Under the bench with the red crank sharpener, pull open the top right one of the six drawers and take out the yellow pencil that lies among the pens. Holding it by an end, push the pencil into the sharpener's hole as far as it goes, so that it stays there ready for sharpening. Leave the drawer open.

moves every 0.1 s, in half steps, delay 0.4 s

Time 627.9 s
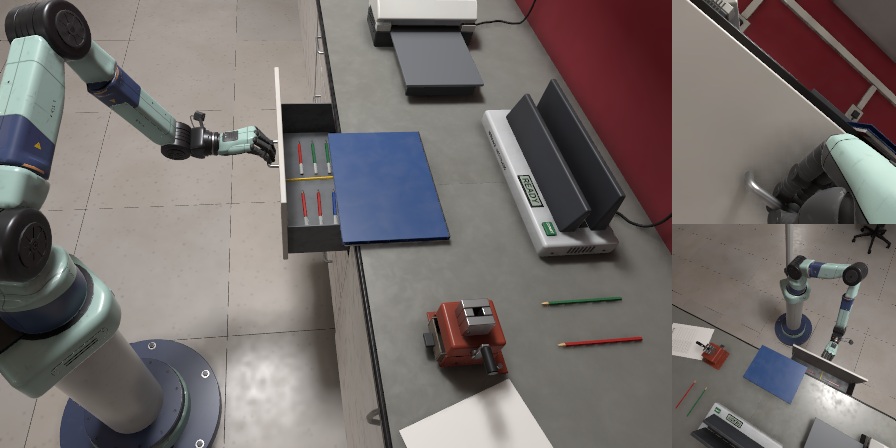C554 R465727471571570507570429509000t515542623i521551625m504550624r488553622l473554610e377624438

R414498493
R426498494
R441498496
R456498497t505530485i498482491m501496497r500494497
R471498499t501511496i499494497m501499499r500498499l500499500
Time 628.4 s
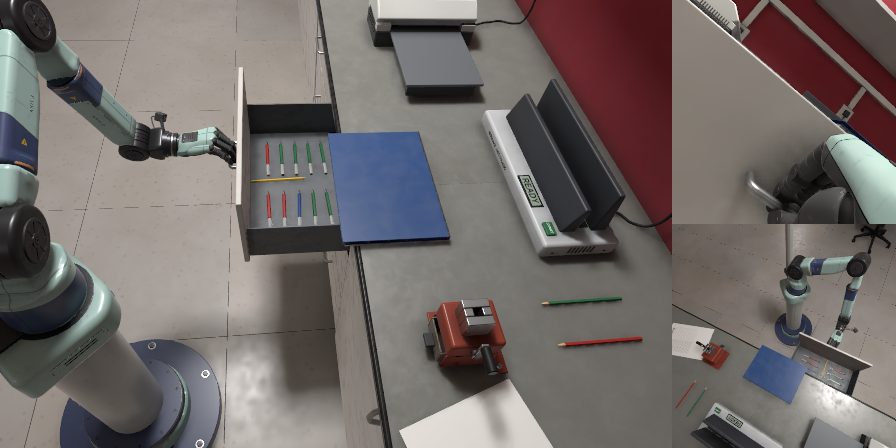C554 R442727469571570507570429509000t515542623i521551625m504549624r488553622l473554610e364621436

R484498500t500499500i500501500m500501500r500501500l500501500
R492498500t500497500i500503500m499503500r500503500l500503500
R494498501t500496500i500504500m499504500r500505500l501504500
R494498501t500489500i500512500m499514501r500508499l500511500
R492494500i500513499m501513499r501508499l499512499
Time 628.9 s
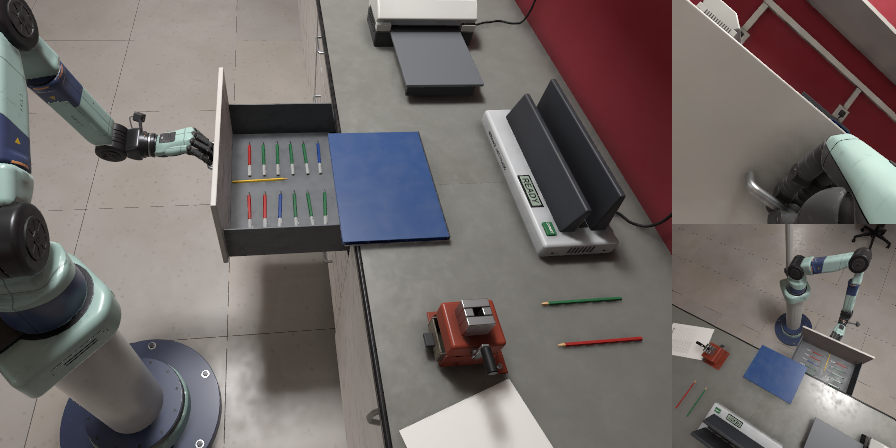C554 R430727468571570507570429509000t515541624i521551625m504550625r487553622l472554610e359620435

R483484498t500494500i500508499m501510499r500507499l500508499
R470468497t500496500i500504500m501505500r500505500l500505500
R455448495t500486501i500513501m501514501r500512500l500514500
R449432493t500474501i500524501m501522501r500519501l499521500
R449426494t500466500i500532500m500529500r500529501l500526496
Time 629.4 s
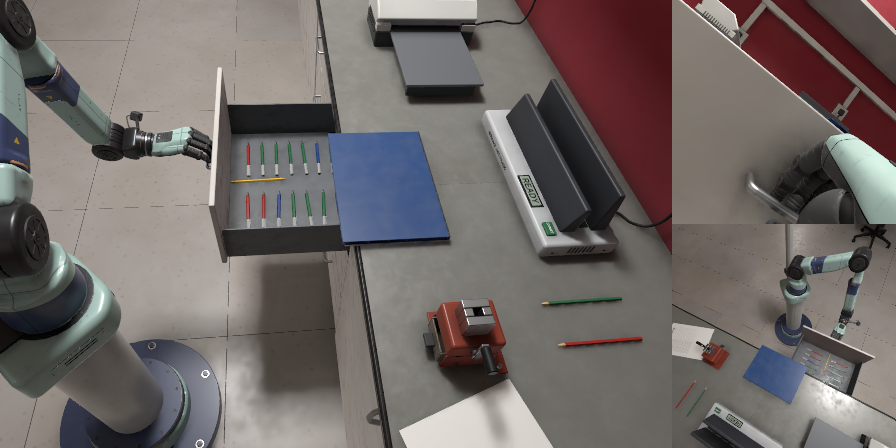C554 R428726468571571507570429508017t515531624i521563625m503563625r488562622l472564610e358619435

R453428495t501473498i500527498m500526500r500525500l500520495
R460436496t501483497m500518499r500518499l501513495
R468446496r500511499l500508496
R481466497r500507499
R492486500
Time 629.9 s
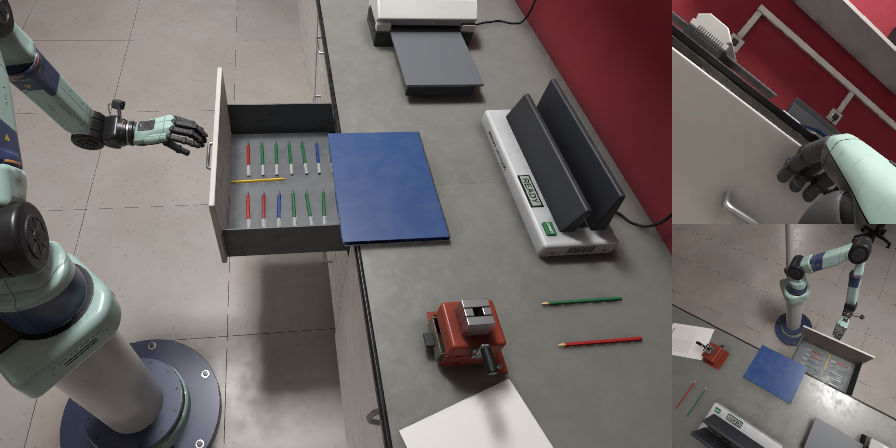C554 R418713467570571507570429508081t514498625i521596626m504593626r488591623l472593608e355606426

R498498500
Rl500501499
hold
hold
hold
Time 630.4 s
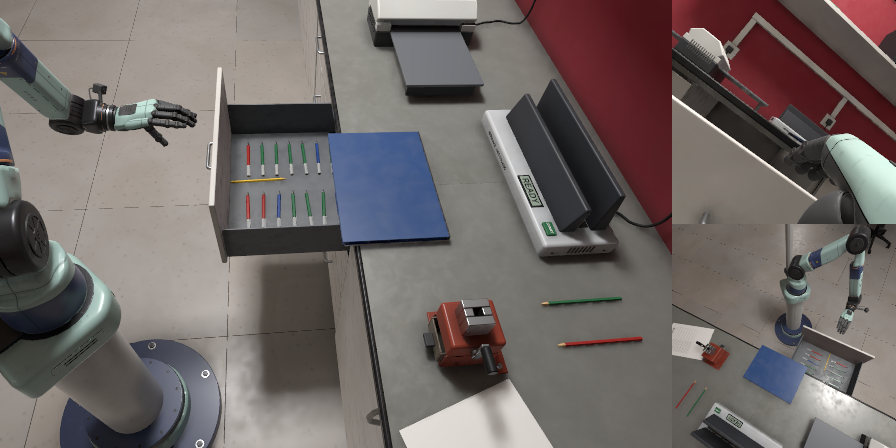C554 R413705466570571507570429508096t515488623i521605624m504606625r488607622l472603603e354600421

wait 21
Ri498500500m500487501r500493501l499502499
Ri496500500m500457488r500467498l501485505
Ri495500500m501442464r501439474l504453499
Ri496500500m502458455r502446453l507439473
Rm502481467r500471450l505457451
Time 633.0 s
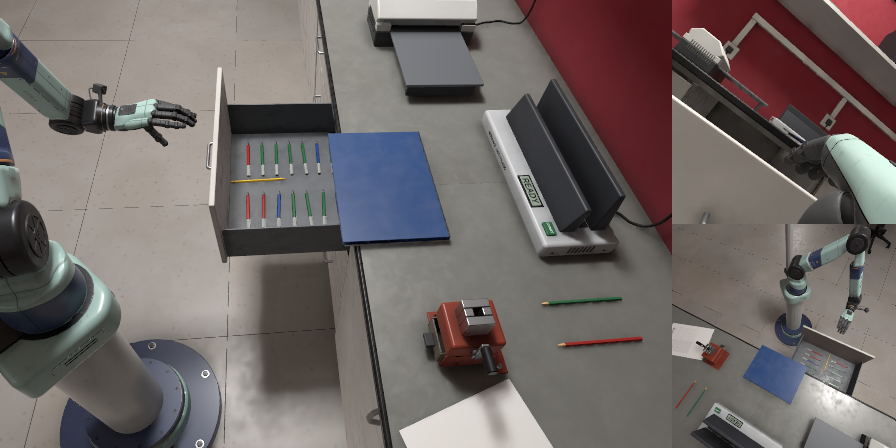C554 R413705466571571507570429508096t515487623i521605624m504606625r488607621l473602604e354600421

Rm501496486r501493474l501486461
Rm500498493r501499490l500500483
Rm500500495r501501497l500502495
Rr500501497l500501497
Rr500500498l500501497
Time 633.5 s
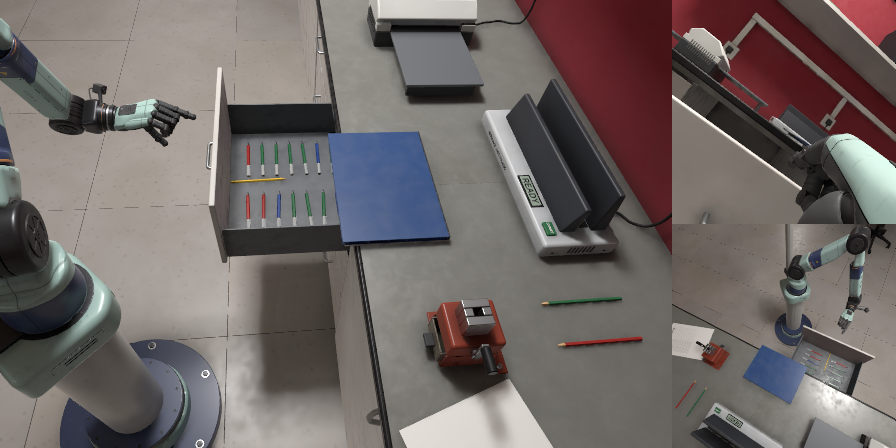C554 R413705466571571507570429508073t515487623i516605624m506545582r489541577l479538580e354600421

hold
hold
hold
hold
hold
hold
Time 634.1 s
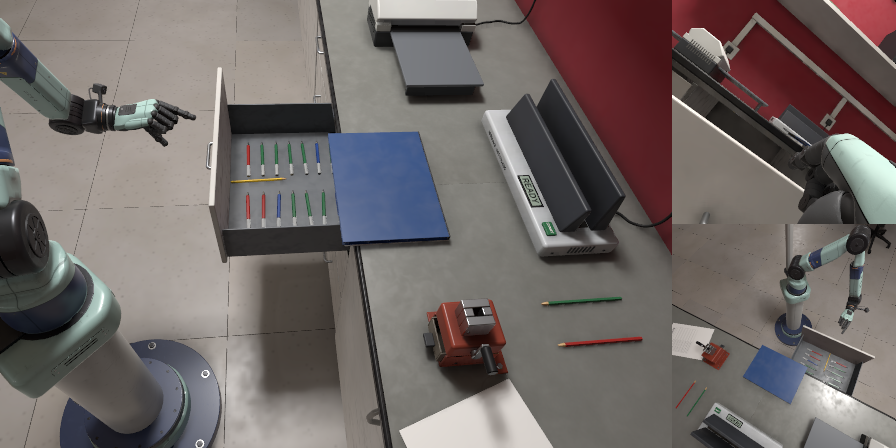C554 R413705466571571507570429508072t516487623i515605624m506544574r490540566l478539560e354600421

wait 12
R507492502503508503500t500515501i500489501
R514484507506516509500t500517499i500488501
R525474510509526512500t500516496i500488499
R532468512512532515500t500511490i500488489
R541462514513536517500t500512485i500486483
R550460516515538519500t501512487i501489485
R568454518515540519500t501513492i501491492
R589452516515540519500t501509497i502490498
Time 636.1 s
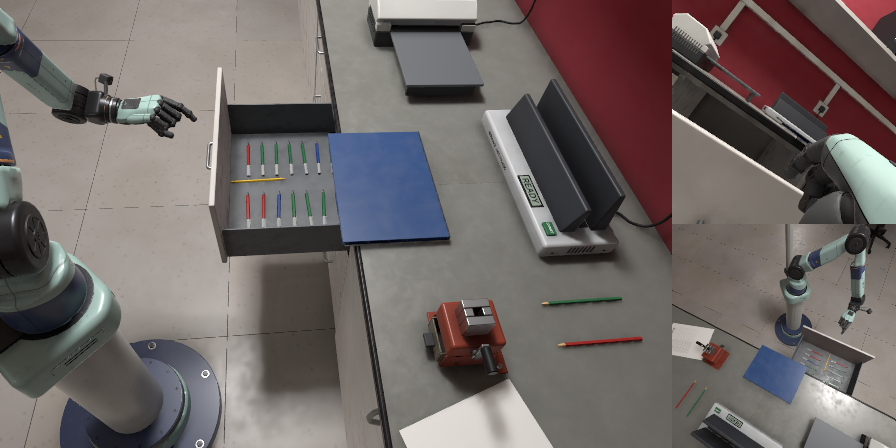C554 R415702467567574503574433497046t516506621i515590624m506544574r490540566l478539560e357598421

R609448515513536517500t501511499i501488500e562488492
R621450514510532516500t500503499i501496499m500500499r500500499l501500499
R628456515510528514500t499497500i500497500m500499500r500500501l501500500
R630466514512530514500t500501500i500497499m500500501r500500501
R621492512512532515500t500504498i502488496m500500498r500500499l500500499
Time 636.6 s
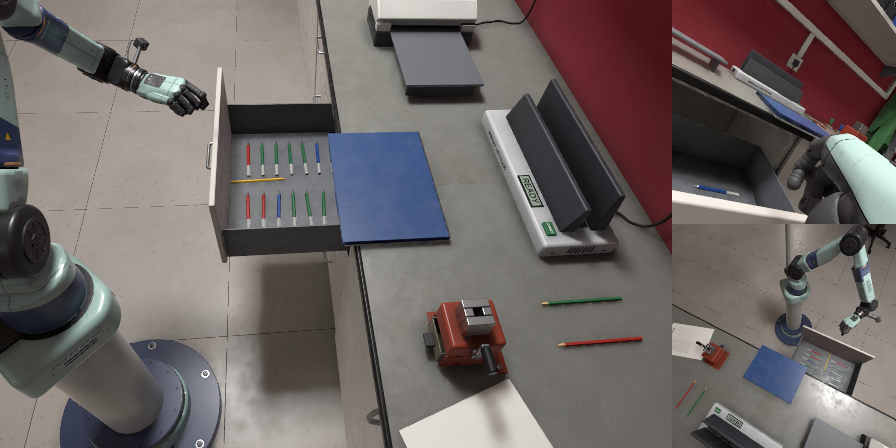C554 R429693470556583493577445468018t517524606i517570607m506544574r490540566l478539560e368594419

R608524511515536517500t500501500i500498500m500501500r500500499l500499500
R585564509515538517500t500501500i500499501
R566592506515540517500t501510497i501495498m500500499r500500498l500500499
R549612504515540519500t501502501i500502501m500500501r500500501l500500501e567588545
R542618504515540519500l500500501
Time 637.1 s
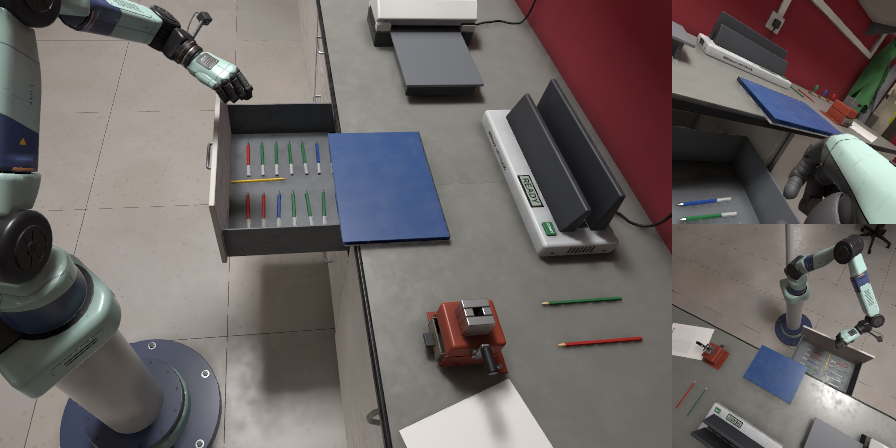C554 R456686473543590488572458445008t517529605i519559605m506543573r490540566l479539559e383595419

R540622504515538519500t500496502
R540622502515538519500i499502501
R540622502515538519500e595608509
R535622501515540519500e602614496
R520626499515540519500e598614487
